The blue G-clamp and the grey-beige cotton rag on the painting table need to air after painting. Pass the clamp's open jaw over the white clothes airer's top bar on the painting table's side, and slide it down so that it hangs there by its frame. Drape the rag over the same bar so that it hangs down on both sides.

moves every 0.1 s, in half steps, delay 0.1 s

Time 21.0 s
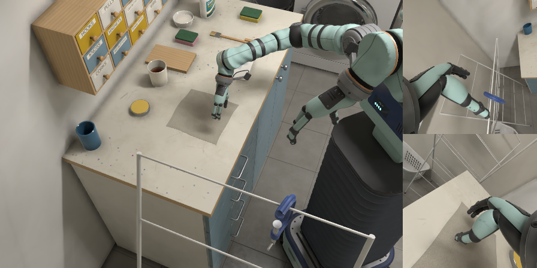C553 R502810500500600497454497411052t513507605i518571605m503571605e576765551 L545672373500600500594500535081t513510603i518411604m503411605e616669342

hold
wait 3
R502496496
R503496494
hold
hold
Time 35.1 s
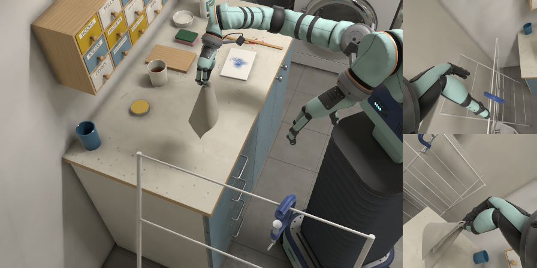C553 R489737469487597479454475415000t512533604i517543606m504540604e552737541 L545672373500600500594500535081t513510603i518411604m503411605e617669342

R519416430483502508500
R519416428485502509500i500493498
R519418428485502511500
R521418430483502510500
R521418430483502510500t501508497m500499500
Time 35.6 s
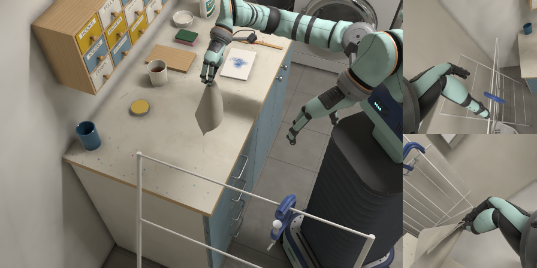C553 R493715449478591466455459421000t512532604i518543606m504540604e544730532 L545673373500600500594500535081t513510603i518411604m503411605e617669342

R521418430483502510500t501509497
R521418430483502510500e476476441
R521418430483502510500i499493497
R517420427483502510500
R515424425483502510500
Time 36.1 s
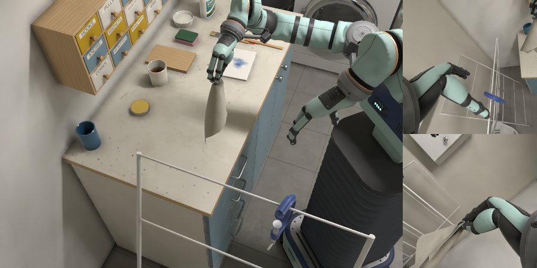C553 R497692429469583453458444429000t512533604i518542606m504540604e538721517 L545672373500600500594500535081t513510603i518411604m503411605e617669342

R512430421483502510500m500499499
R506434414483502512500
R501444408481502512500
R493456405481502512500
R485468402483502512500
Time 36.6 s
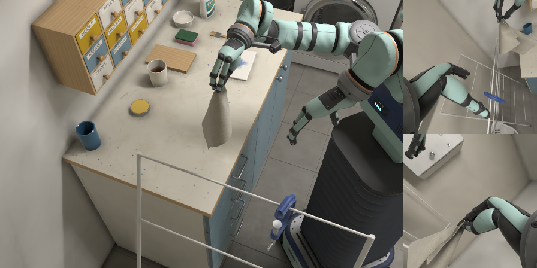C553 R497673401460569440463428441000t512533604i517543606m504540604e535712491 L545672373500600500594500535081t513510603i518411604m503411605e617669342

R478480399483504510500
R472492399483504510500
R470498401483504510500
R471502409483504510500
R474510419485502511500
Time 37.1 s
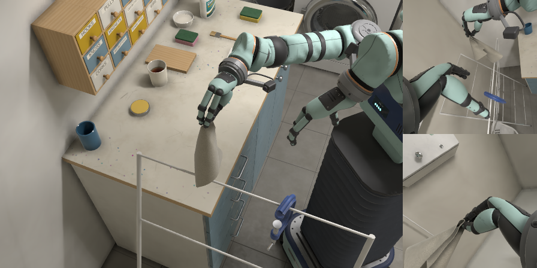C553 R489670373454556432469417453000t512533604i517543606m504540604e540710467 L545673372500600500594500535081t513510603i518411604m503411605e617669342

R480528442489500507500
R487546469
R494566495500498502500
R503578512502494500500
R508580525504494496500
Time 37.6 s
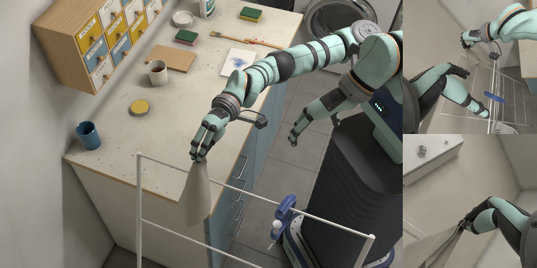C553 R487683364453552429472415456000t512533604i517543605m504540604e542715462 L545673372500600500594500535081t513510603i518411604m503411605e617669342

R513574535504494496500
R521554548504494496500
R530532561506494497500
R532520567506494497500
R530520565504494496500
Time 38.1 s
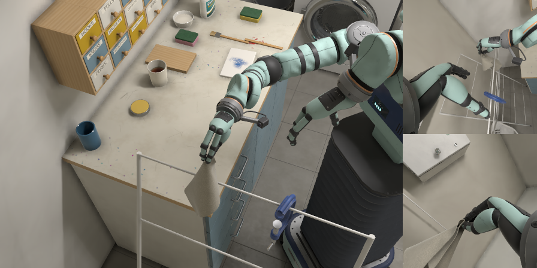C553 R492698376458557429472418451000t512533604i517543605m504540604e537732475 L545673372500600500594500535081t513510603i518411604m503411605e617669342

R521534548504494496500
R511548529504494496500
R507556515504496496500
R507558511504496498500
R510554519504496498500
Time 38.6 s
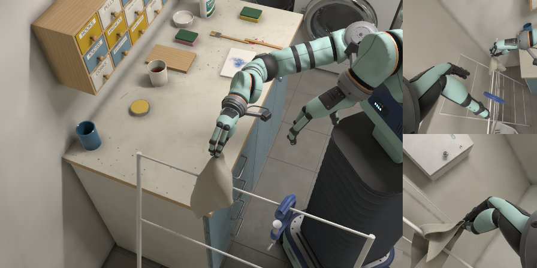C553 R496711385463560429472420447000t512533604i517543605m504540604e536741487 L545673373500600500594500535081t513510603i518411604m503411605e617669342

R515548530
R517548532502496498500
R513550527
R507554515502498498500
R502558502504496498500
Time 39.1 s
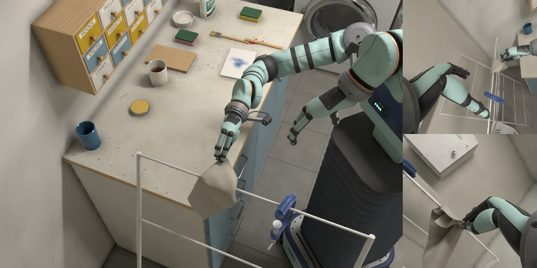C553 R499728392465562430473422444000t512533604i517543605m504540604e540753497 L545672373500600500594500535081t513510603i518411604m503411605e617669342

R497554490
R494546481502498498500
R496534481502498498500
R497524486502498500500
R499512492
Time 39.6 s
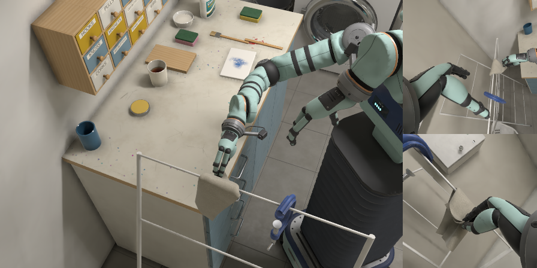C553 R497740388468564430474423442000t512533604i517543605m504540604e541757496 L545673373500600500594500535081t513510603i518411604m503411605e617669342

hold
hold
hold
hold
hold
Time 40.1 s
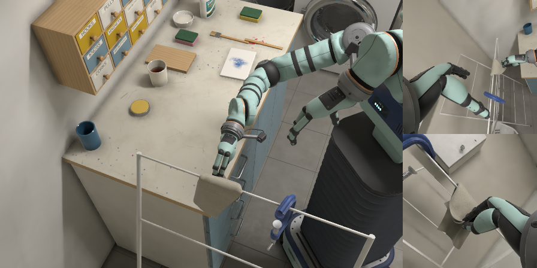C553 R497741388468564430474423442000t512533604i517543605m504540604e541757496 L545672373500600500594500535081t513510603i518411604m503411605e617669342

hold
R504496502
hold
R502498502
R502498502
hold
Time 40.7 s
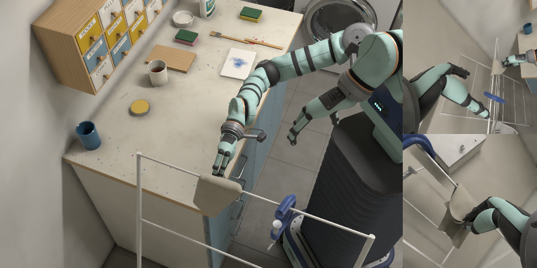C553 R497741388468564430474423442000t512533604i517543605m504540604e541757496 L545672373500600500594500535081t513510603i518411604m503411605e617669342

hold
hold
hold
hold
hold
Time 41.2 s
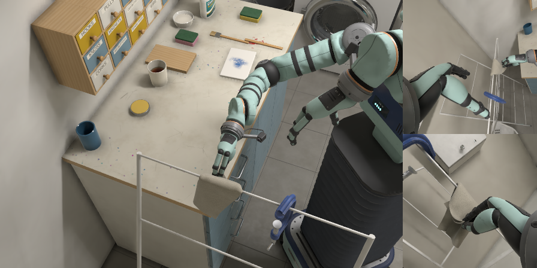C553 R497741388468564430474423442000t512533604i517543605m504540604e541757496 L545673373500600500594500535081t513510603i518411604m503411605e617669342

hold
R504510502
R506524505
R505526507
R503522506
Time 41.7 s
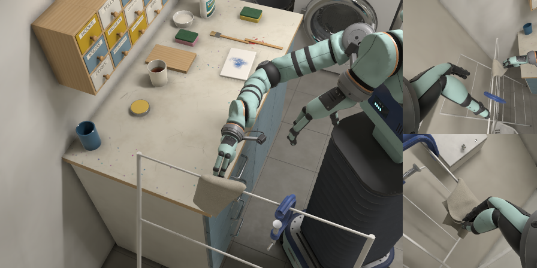C553 R497745389468564430474423442000t512533604i517543605m504540604e543759497 L545673373500600500594500535081t513510603i518411604m503411605e617669342

R504512504
hold
hold
hold
hold
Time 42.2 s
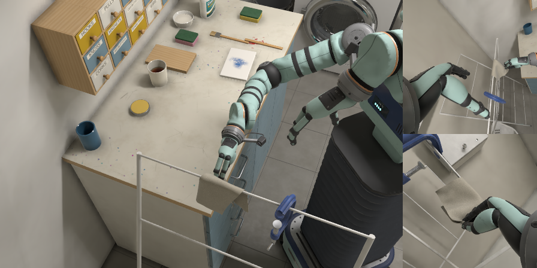C553 R497747389468564430474423442000t512533604i517543605m504540604e543760497 L545672373500600500594500535081t513510603i518411604m503411605e617669342

hold
hold
hold
hold
hold
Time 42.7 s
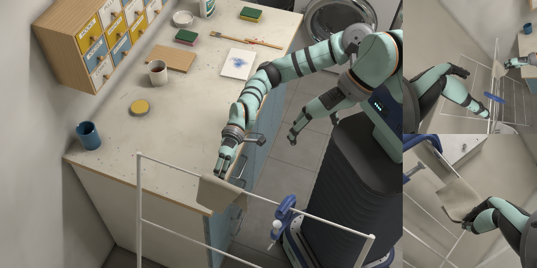C553 R497747389468564430474423442000t512533604i517543605m504540604e543760497 L545673373500600500594500535081t513510603i518411604m503411605e617669342

hold
hold
hold
hold
Rm500499500
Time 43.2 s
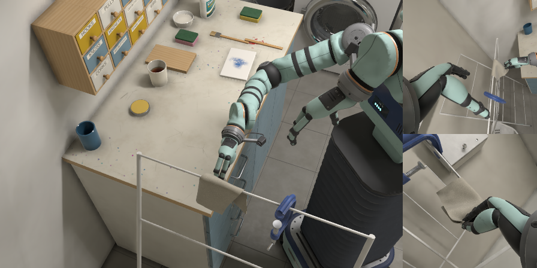C553 R497747389468564430474423442000t512533604i517543605m504540604e543760497 L545673373500600500594500535081t513510603i518411604m503411605e617669342

Rt501505499i500497499m500502501
Rt501497500i500505500m500509501
Rt501492500i500513501m500512501
Rt501491500i500511499m500512500
Rm500508500
